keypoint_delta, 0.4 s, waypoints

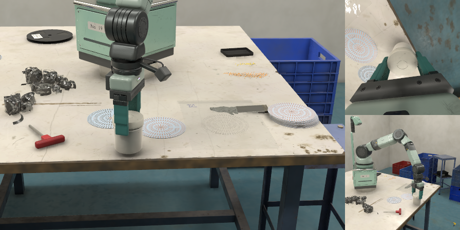R -90 503 1098, 0 100 0, -26 0 -97, 69. Camera 578, 1 40 92, 100 -2 0

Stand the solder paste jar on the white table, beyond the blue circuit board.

R532469567482499493518499505
